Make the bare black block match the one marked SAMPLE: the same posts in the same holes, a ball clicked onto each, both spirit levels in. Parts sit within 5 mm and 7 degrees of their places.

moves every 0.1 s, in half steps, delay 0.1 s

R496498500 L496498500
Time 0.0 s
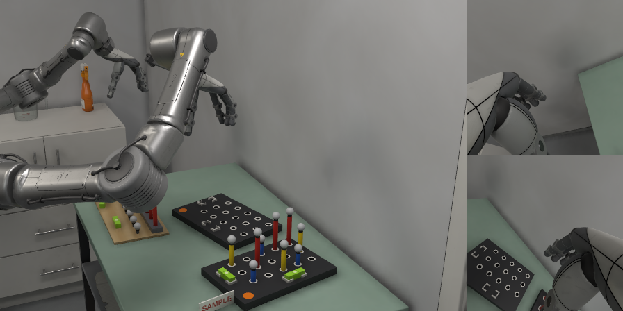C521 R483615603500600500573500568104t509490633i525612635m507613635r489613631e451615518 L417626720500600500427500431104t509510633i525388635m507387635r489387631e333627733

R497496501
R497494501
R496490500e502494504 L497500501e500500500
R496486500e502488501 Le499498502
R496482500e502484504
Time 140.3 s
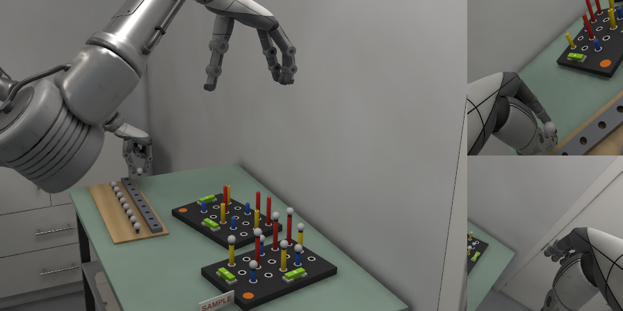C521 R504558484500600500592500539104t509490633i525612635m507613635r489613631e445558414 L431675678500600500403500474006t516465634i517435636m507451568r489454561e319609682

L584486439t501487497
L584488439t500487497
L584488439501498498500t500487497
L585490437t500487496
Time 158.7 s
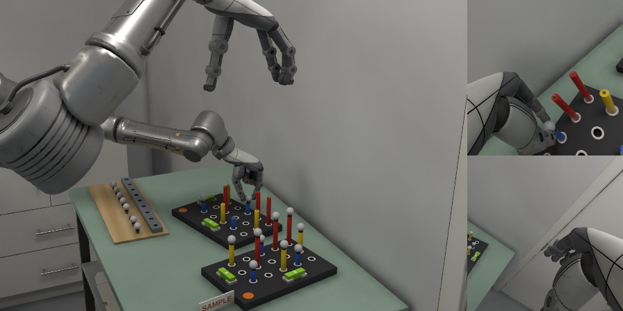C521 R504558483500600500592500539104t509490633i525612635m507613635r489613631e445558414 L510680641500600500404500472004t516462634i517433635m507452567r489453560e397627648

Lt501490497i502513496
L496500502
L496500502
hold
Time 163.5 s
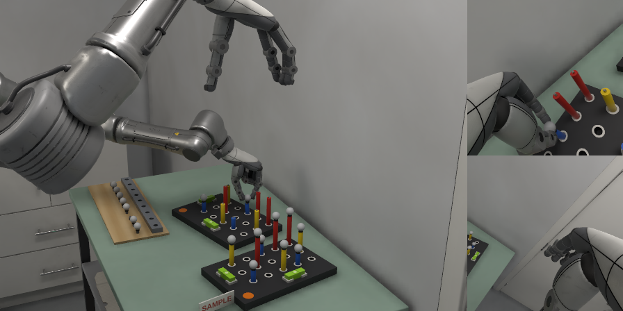C521 R504558483500600500592500539104t509490633i525612635m507613635r489613631e445558414 L509680641500600500404500472005t516463634i517434635m507452567r489453560e396627648

Lt499489497i502513496
Lt499489497
L496502502t499489497
L497502505t499489497
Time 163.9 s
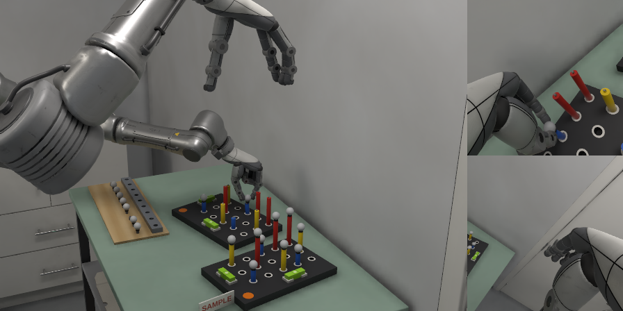C521 R504558483500600500592500539104t509490633i525612635m507613635r489613631e445558414 L509680641500600500404500472005t516464634i517434635m507452567r489453560e396627648

Lt499489497
L498500503t499489497
L498500503t499488497
L499500502t499488496i502512496
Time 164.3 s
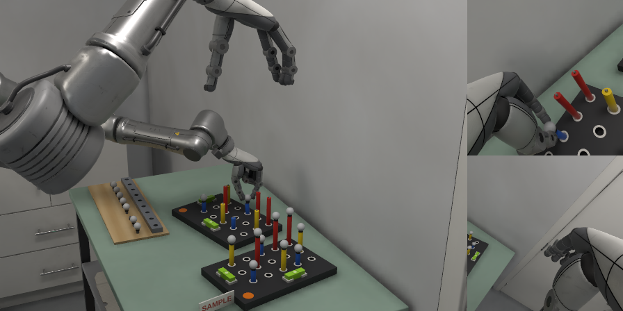C521 R504558483500600500592500539104t509490633i525612635m507613635r489613631e445558414 L509680642500600500404500472005t516464634i517435635m507452567r489453560e397627648

L499498502t499488496
L500498500t499488496
L499500502t499489497
L497504501t499489497
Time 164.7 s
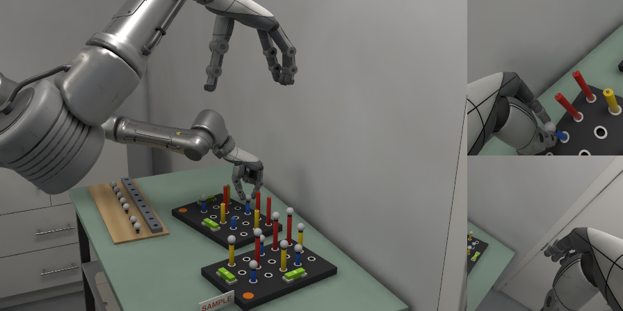C521 R504558483500600500592500539104t509490633i525612635m507613635r489613631e445558414 L510680642500600500404500472005t516464634i517435635m507452567r489453560e397627648

Lt499488497
Lt499488496
L496504502t499488496
L499504502t499488496
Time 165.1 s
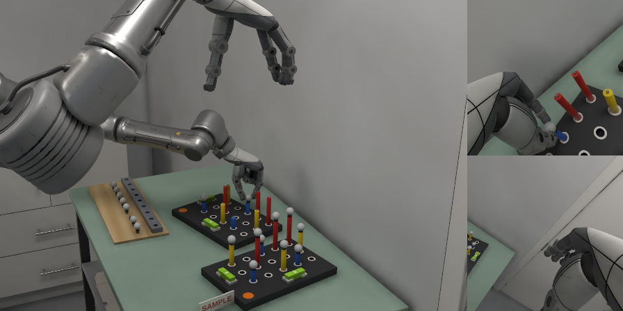C521 R504558483500600500592500539104t509490633i525612635m507613635r489613631e445557414 L510680642500600500404500472005t516464634i517435635m507452567r489453560e397627648

L501502503t499488497
L500502500t499488497
L497500498t499488497
L497498498t499488496
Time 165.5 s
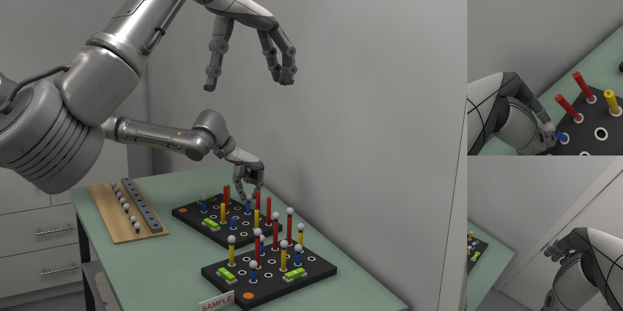C521 R504558483500600500592500539104t509490633i525612635m507613635r489613631e445558414 L510680642500600500404500472005t516464634i517435635m507452567r489453560e398626647

L498500499t499488496
L498498499t499488496
Lt499488496
L496500500t499488496
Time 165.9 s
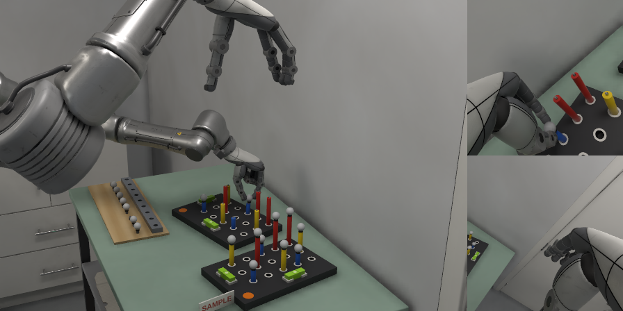C521 R504558484500600500592500539104t509490633i525612635m507613635r489613631e445558414 L511680641500600500404500472005t516464634i517435635m507452567r489453560e398627647

L496504500t499488496
L496506500t499488497
L497506501t499488497
Lt499488497
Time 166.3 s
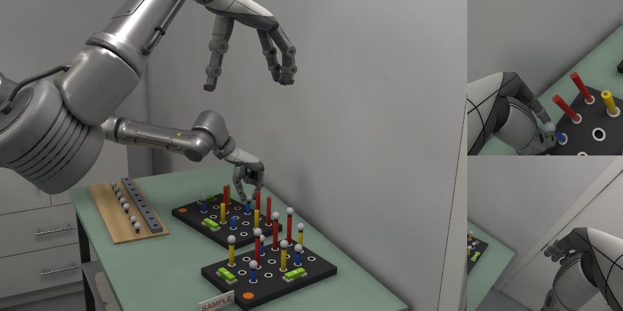C521 R504558483500600500592500539104t509490633i525612635m507613635r489613631e445557414 L510680641500600500404500472005t516464634i517435635m507452567r489453560e397627647

L497508501t499488496
Lt499488496
Lt499488496
Lt499488497
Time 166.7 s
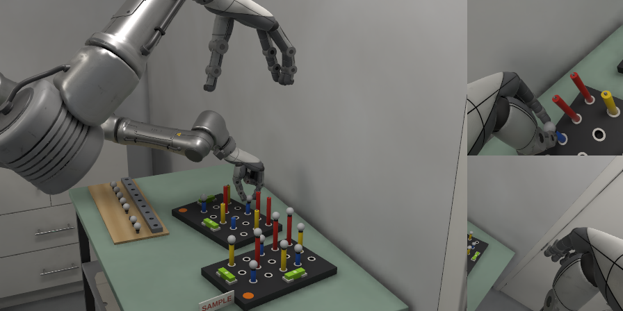C521 R504558483500600500592500539104t509490633i525612635m507613635r489613631e445558414 L510680641500600501404500472005t516464634i517435635m507452567r489453560e398627647

Lt499488497
L497506501t499488497
Lt499488497
Lt499488497
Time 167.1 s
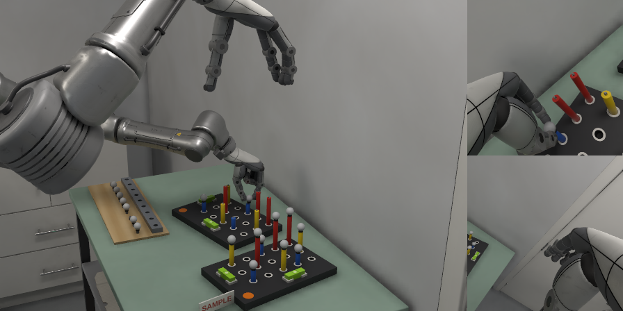C521 R504558483500600500592500539104t509490633i525612635m507613635r489613631e445558414 L510680641500600501404500472005t516464634i517435635m507452567r489453560e398627647

Lt499488496
L496504500t499488496
L492502498t499488496
Lt499488497
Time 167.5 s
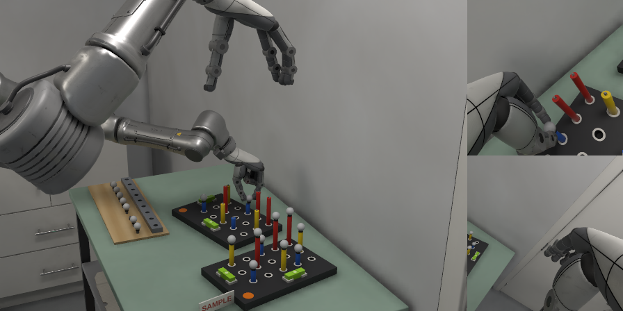C521 R504558483500600500592500539104t509490633i525612635m507613635r489613631e445558414 L510680641500600500404500472005t516464634i517435635m507452567r489453560e398627647

L495502501t499488497
L493500503t499488497
Lt499488496
L495500501t499488496
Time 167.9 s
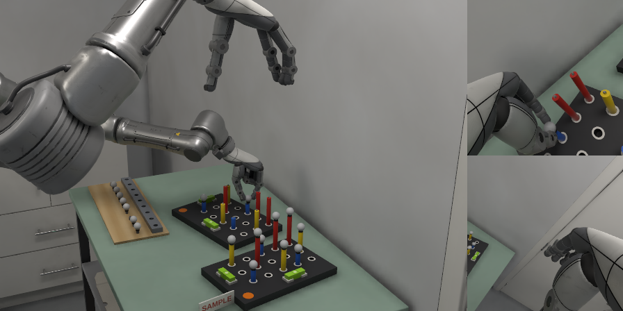C521 R504558483500600500592500539104t509490633i525612635m507613635r489613631e445558414 L510680641500600501404500472005t516464634i517435635m507452567r489453560e397627647

L496498502t499488496
L499500502t499488496
L499504502t499488496
Lt499488497
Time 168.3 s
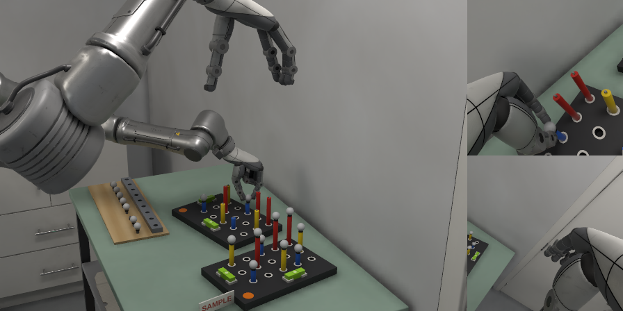C521 R504558483500600500592500539104t509490633i525612635m507613635r489613631e445558414 L510680641500600500404500472005t516464634i517435635m507452567r489453560e397627647

L495504501t499489497
L495506501t499489497
L496504502t499488496
L497502501t499488496
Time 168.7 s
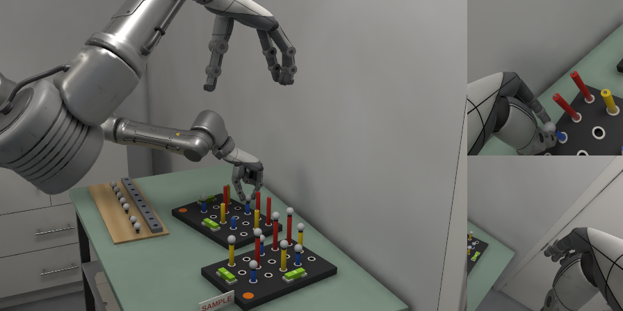C521 R504558483500600500592500539104t509490633i525612635m507613635r489613631e445557414 L510680641500600500404500472005t516464634i517435635m507452567r489453560e397627647

L496502502t499488496
L496500502t499489497
Lt499489497
L496500500t499488497
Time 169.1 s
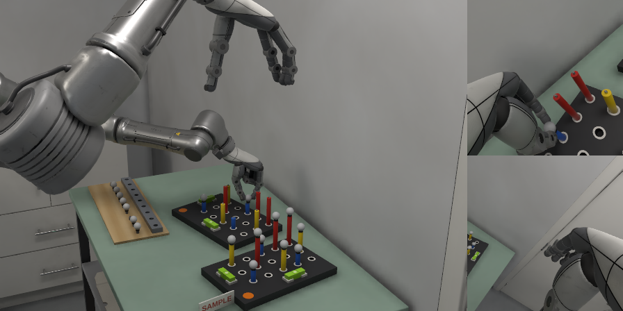C521 R504558483500600500592500539104t509490633i525612635m507613635r489613631e445558414 L510680641500600500404500472005t516464634i517435635m507452567r489453560e397627647

L496498500t499488497
L497498501t499488496
L499502502t499488496
L499504502t499488496
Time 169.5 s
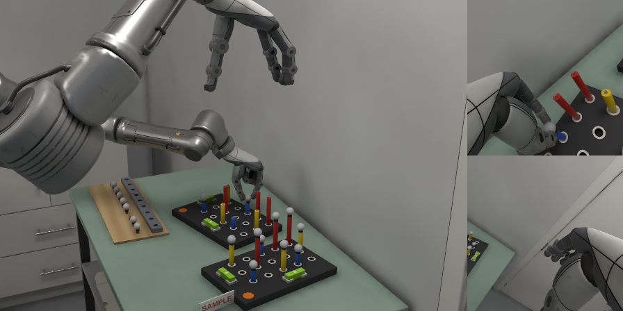C521 R504558483500600500592500539104t509490633i525612635m507613635r489613631e445558414 L510680641500600500404500472005t516464634i517435635m507452567r489453560e397627647

L497504501t499489497
Lt499489497
L495504501t499489497
Lt499488497
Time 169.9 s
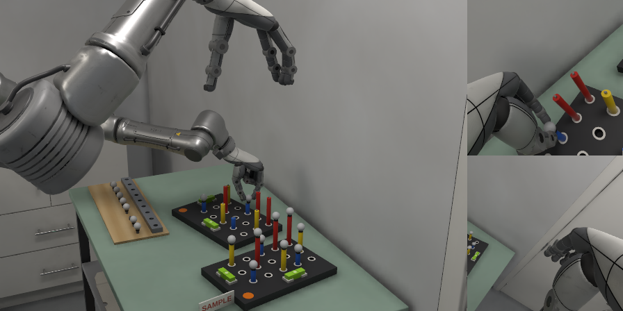C521 R504558483500600500592500539104t509490633i525612635m507613635r489613631e445557414 L510680641500600500404500472005t516464634i517435635m507452567r489453560e397627647

L496502502t499488497
Lt499488496
L497500501t499488496
L496500500t499488496
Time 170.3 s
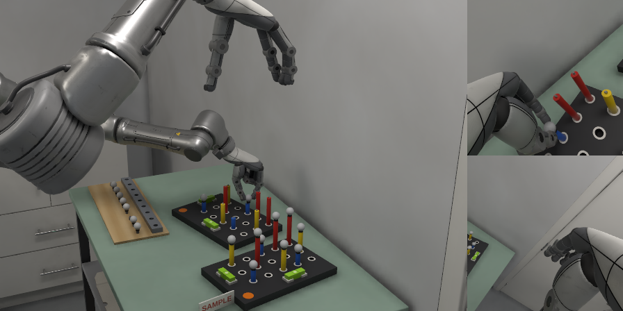C521 R504558483500600500592500539104t509490633i525612635m507613635r489613631e445558414 L510680641500600500404500472005t516464634i517435635m507452567r489453560e397627647

Lt499488497
L497498501t499488497
L497498501t499488496
L497502501t499488496
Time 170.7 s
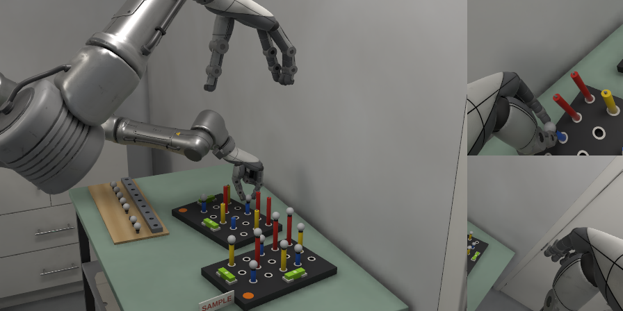C521 R504558483500600500592500539104t509490633i525612635m507613635r489613631e445558414 L510680641500600500404500472005t516464634i517435635m507452567r489453560e397627647

Lt499488496
L496504500t499489497
Lt499488497
L497506501t499489497
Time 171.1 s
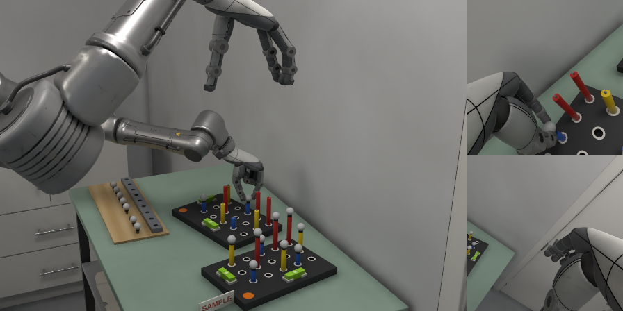C521 R504558483500600500592500539104t509490633i525612635m507613635r489613631e445557414 L510680641500600500404500472005t516464634i517435635m507452567r489453560e397627647

L496506502t499488496
L496502502t499488496
L495502501t499488496
Lt499489497
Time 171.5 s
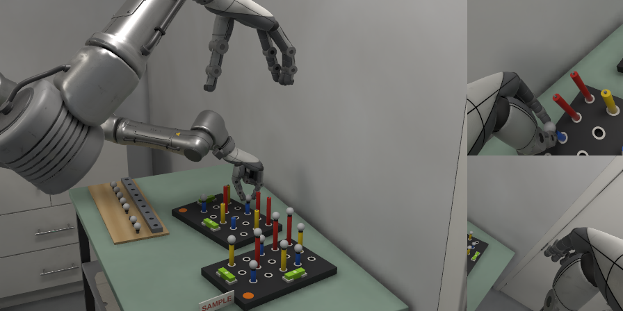C521 R504558483500600500592500539104t509490633i525612635m507613635r489613631e445558414 L510680641500600500404500472005t516464634i517435635m507452567r489453560e397627647

L496500500t499489497
L496500502t499489497
L495500501t499488496
L495498501t499488496
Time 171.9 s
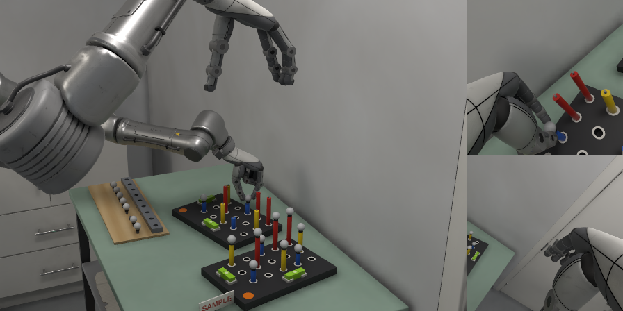C521 R504558483500600500592500539104t509490633i525612635m507613635r489613631e445558414 L510680641500600500404500472005t516464634i517435635m507452567r489453560e397627647

Lt499488496
L497498501t499488497
Lt499488497
Lt499488497
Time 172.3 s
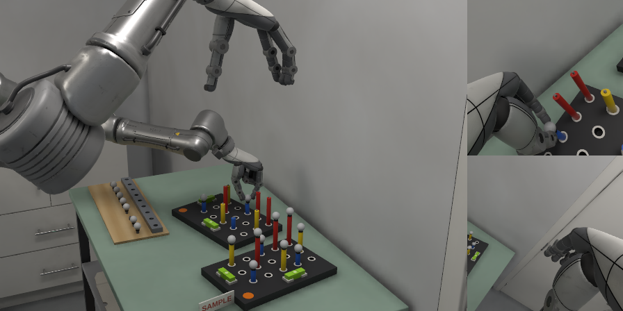C521 R504558483500600500592500539104t509490633i525612635m507613635r489613631e445558414 L510680641500600500404500472005t516464634i517435635m507452567r489453560e397627648

Lt499488496
L497496501t499488496
L497494501t499488496
L496492502t499488496
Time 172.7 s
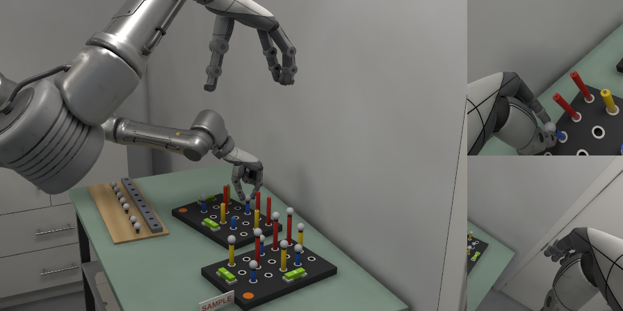C521 R504558483500600500592500539104t509490633i525612635m507613635r489613631e445557414 L510679641500600500404500472005t516464634i517435635m507452567r489453560e397627647

L495496504t499488496
L495500504t499488496
L496502502t499488497
Lt499488497
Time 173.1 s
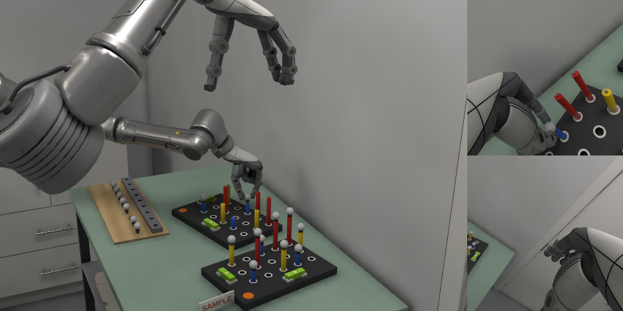C521 R504558483500600500592500539104t509490633i525612635m507613635r489613631e445557414 L509679642500600500404500472005t516464634i517435635m507452567r489453560e396627648

Lt499488497
Lt499488496
Lt499488496
Lt499488496
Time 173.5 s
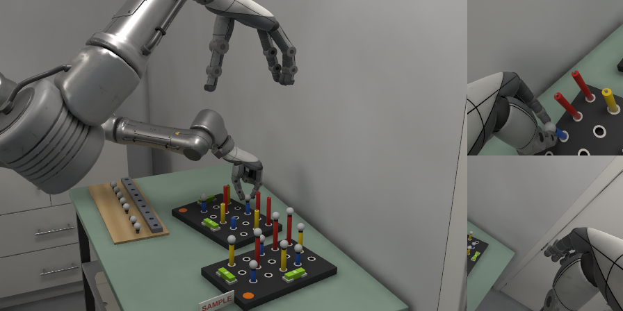C521 R504558483500600500592500539104t509490633i525612635m507613635r489613631e445557414 L509679642500600500404500472005t516464634i517435635m507452567r489453560e396627648

L497500501t499488496
Lt499488496
L497502501t499488496
L497504501t499488496
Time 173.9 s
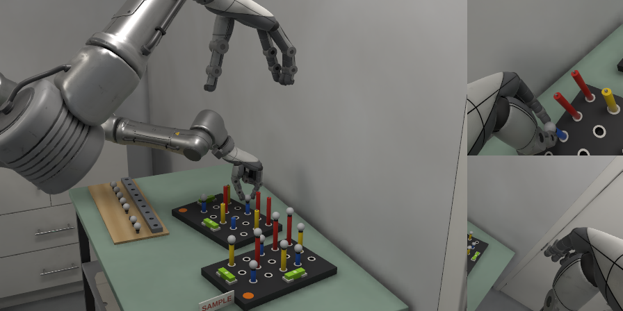C521 R504558483500600500592500539104t509490633i525612635m507613635r489613631e445557414 L509680642500600500404500472005t516464634i517435635m507452567r489453560e396627648

L497506501t499488496
L497506501t499488496
Lt499488497
L495506501t499489497
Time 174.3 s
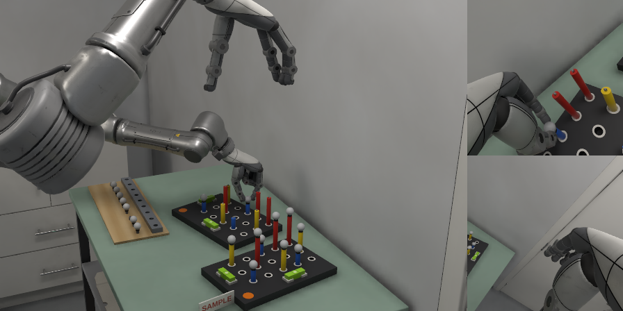C521 R504558483500600500592500539104t509490633i525612635m507613635r489613631e445557414 L510681642500600500404500472005t516464634i517435635m507452567r489453560e397628647

Lt499488497
Lt499488496
Lt499488496
Lt499488496
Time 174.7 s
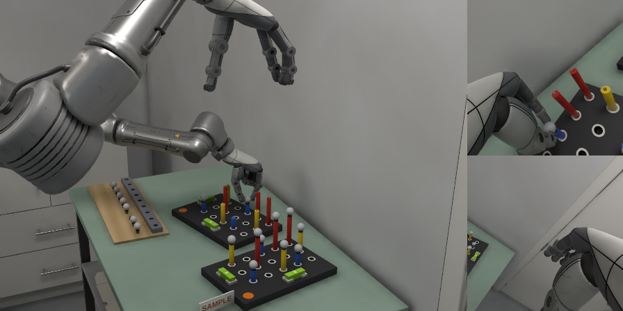C521 R504558483500600500592500539104t509490633i525612635m507613635r489613631e445558414 L509681642500600500404500472005t516464634i517435635m507452567r489453560e396628647

L497504501t499491498i502509498
Lt500497499i501503499
L497502501t500501500i499500500
Li499499500
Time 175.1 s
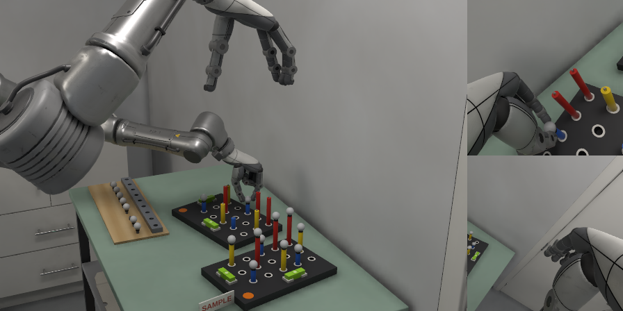C521 R504558483500600500592500539104t509490633i525612635m507613635r489613631e445558414 L510681641500600500404500472006t516465634i517434635m507452567r489453560e397628647

L496500502t500501500
L496498502i500499500
L497490501t500503500i500497500
L496476500t499504500i500496499
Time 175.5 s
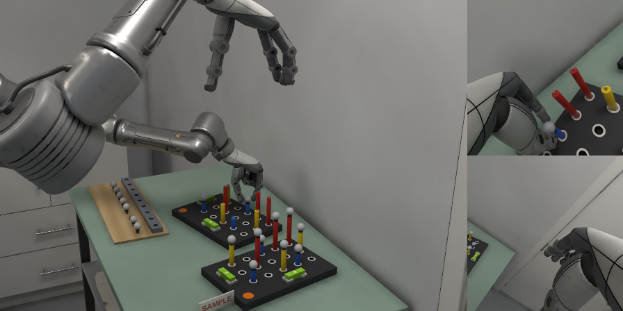C521 R504558484500600500592500539104t509490633i525612635m507613635r489613631e445558414 L509681642500600500404500472008t516466634i517432636m507452567r489453560e396628647

L496458500m500500501
L495440501i500498500m500500502r500502505
L488432504t500501500m500501506
L463444515m500500506r500501506
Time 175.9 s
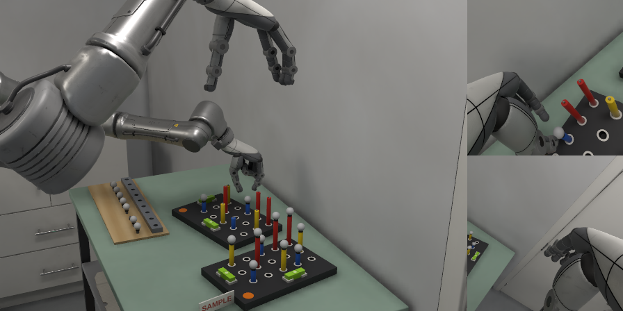C521 R504558483500600500592500539104t509490633i525612635m507613635r489613631e445557414 L509674642500600500404500472014t515470634i517429635m507452568r489454561e396625649

L432462527m500501505r500501506
L408482535m500500502r500501505e426500560
L393494540m500500502r500501504
L389502540498502503500m500500502r500501502
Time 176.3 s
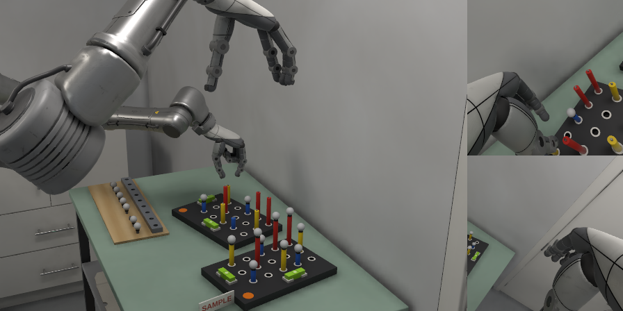C521 R504558484500600500592500539104t509490633i525612635m507613635r489613631e445557414 L494665647501600501404501472014t515470634i517428635m507453574r489456570e386624660

L389508540m500500502
L392512539m500500502
L391514541m500500502
L391516541497502501500m500500502
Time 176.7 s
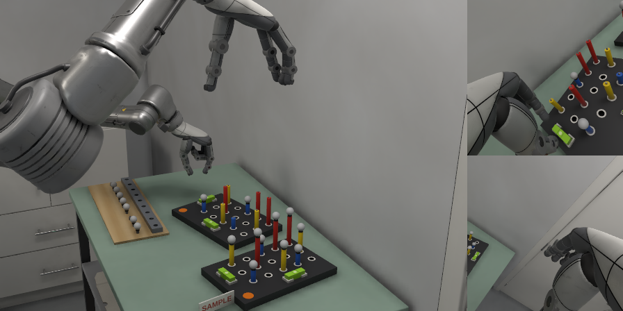C521 R504558483500600500592500539104t509490633i525612635m507613635r489613631e444557413 L472666655500600501404500473014t515471634i517428635m507453577r489457571e364625671

L391518541m499500502
L391520541m499500502
L392522539m500500502
L392524539e396464516
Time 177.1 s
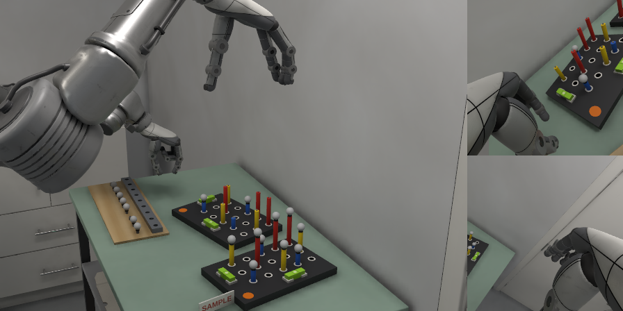C521 R504558484500600500592500539104t509490633i525612635m507613635r489613631e445557414 L449670664501600500404500474014t515471634i517428635m506453579r489457571e340623677

L392524539
L393526537499502502500
L395528537
L404530535
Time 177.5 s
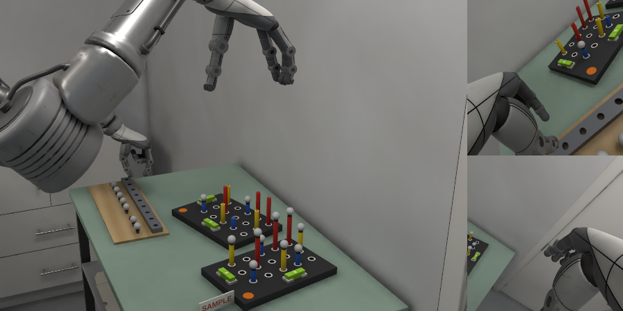C521 R504558484500600500592500539104t509490633i525612635m507613635r489613631e445557414 L429675671500600500403500474014t515471634i517428635m507453580r489457571e317615680

L416530530
L444528519
L470524510
L489516503
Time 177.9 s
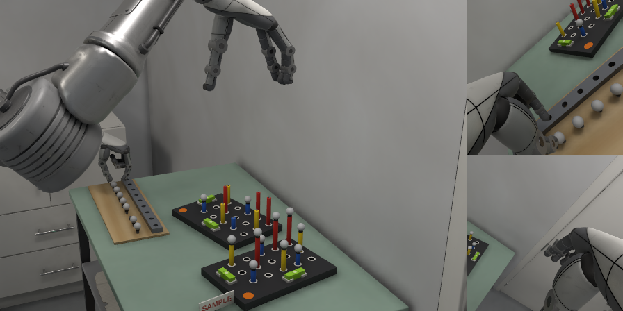C521 R504558484500600500592500539104t509490633i525612635m507613635r489613631e445557414 L411682678500600499403500475014t515471634i517428635m507453580r489457571e302608678

hold
hold
L497498498
L497500498
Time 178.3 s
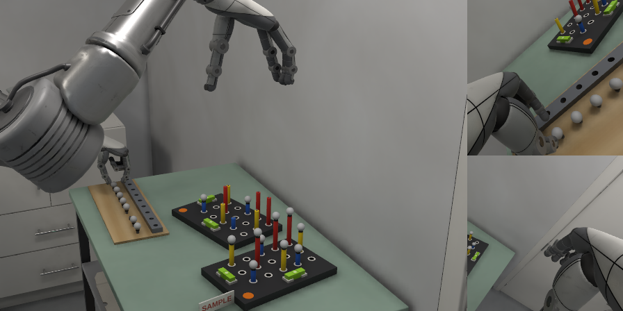C521 R504558484500600500592500539104t509490633i525612635m507613635r489613631e445557414 L411683678500600499403499474014t515471634i517428635m507453580r489457571e301609678

L498516499
L500530500
L502530501
L500522500
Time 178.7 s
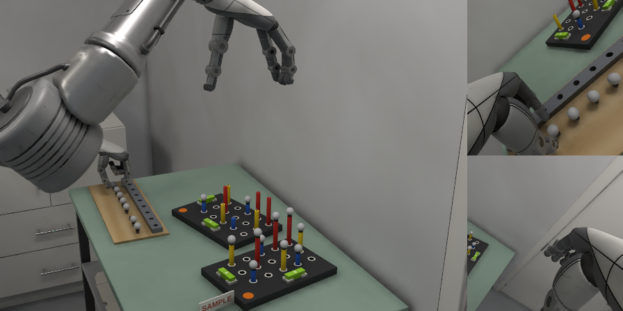C521 R504558484500600500592500539104t509490633i525612635m507613635r489613631e445557414 L411687678499600499403499474014t515471634i517428635m507453580r489457571e301612677

L498512499
hold
hold
hold
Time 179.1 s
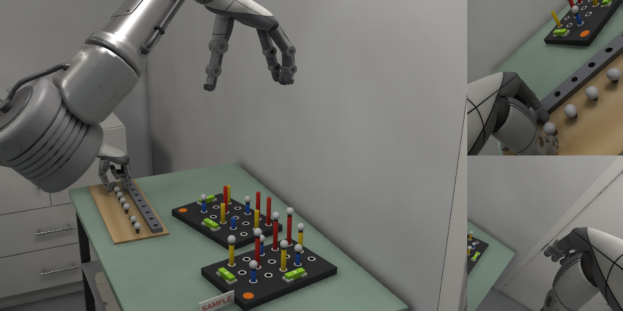C521 R504558484500600500592500539104t509490633i525612635m507613635r489613631e445557414 L411690678500600499403499474014t515471634i517428635m507453580r489457571e302614676

hold
hold
hold
L499498497
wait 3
Lt501497500i500503500
Lt501495500i500504500
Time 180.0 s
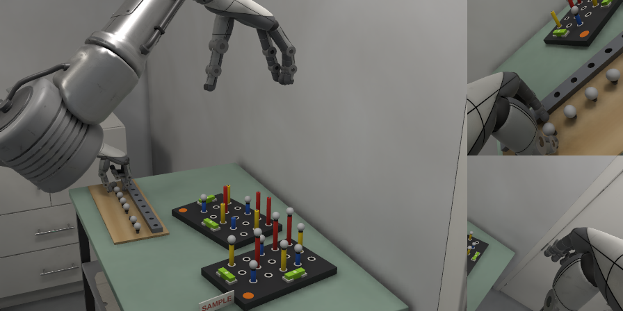C521 R504558484500600500592500539104t509490633i525612635m507613635r489613631e445557414 L411690678500600499403499474014t515470634i517428635m507453580r489457571e302614676

L497500501i500504500
Lt501496500i500504500
Lt501496500i500504500
Lt500501500i500505500
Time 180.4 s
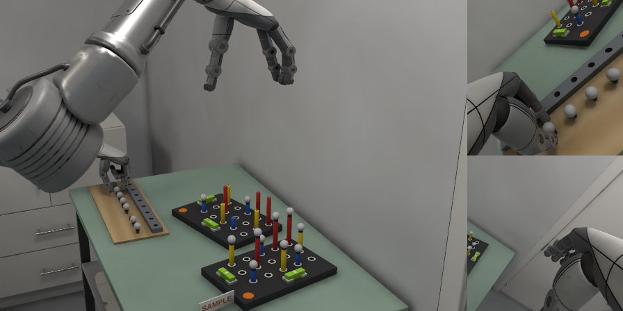C521 R504558484500600500592500539104t509490633i525612635m507613635r489613631e445557414 L411690678500600499403499474007t516466634i517433636m507453580r489457571e302615676

Lt500498499i500503499
Lt500493498i501507498m500500498r500500498
Lt501487496i502510496m500500496r500500497
Lt501487496r500500497
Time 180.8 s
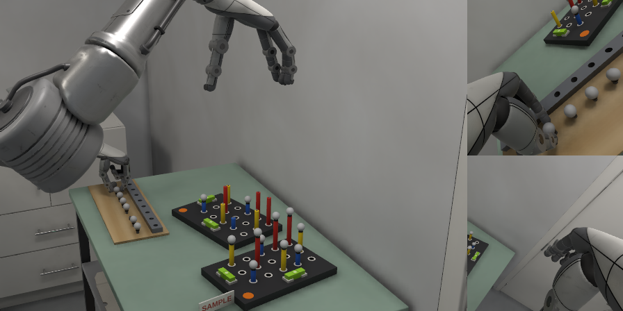C521 R504558484500600500592500539104t509490633i525612635m507613635r489613631e445557414 L411690678500600499403499474006t516466634i517435635m507453579r489457570e302614676

L499490497t501487497i502511497m500500497r500500497
L503474495t501488497m500500497r500500497
L520460486t501488497m500500497r500500497
L544454471t501489497i501512496m500500497r500500497
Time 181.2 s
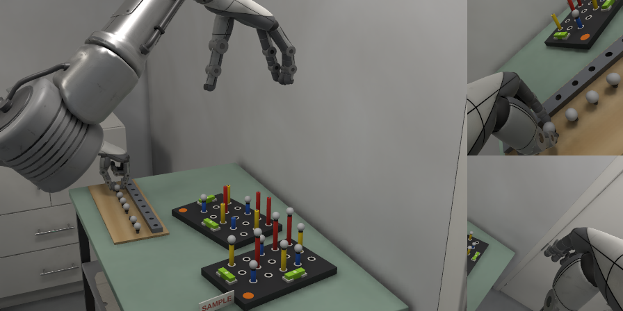C521 R504558484500600500592500539104t509490633i525612635m507613635r489613631e445557414 L412688677500600499403500475005t516464634i517434636m507453575r489457567e302613676

L565456455t501489497m500500497r500499497
L577464446t501489497m500500497r500499497
L585470442t501488496i502511496m500500497
L588474441t501488496m500500497r500499498
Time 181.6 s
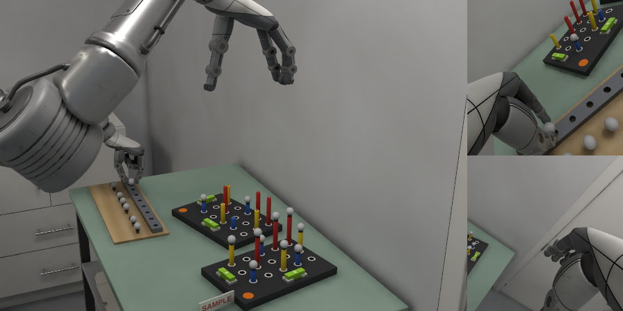C521 R504558484500600500592500539104t509490633i525612635m507613635r489613631e445557414 L424679669500600499403499474005t516465634i517435635m507453572r489456563e313617678

L585478442501498498500t501488496m500499497
L586480440t501489497r499499499
L586482440t501489497r499498499e605532482
L586484440t501489497
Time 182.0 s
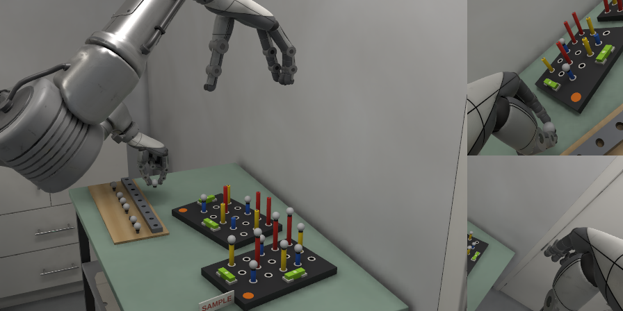C521 R504558484500600500592500539104t509490633i525612635m507613635r489613631e445557414 L443675657500600499404500473005t516464634i517435635m507452568r489455561e333627675

L586486440t501488497
L586486440500498500500t501488497
L586488440t501488497
L586490440t501488496
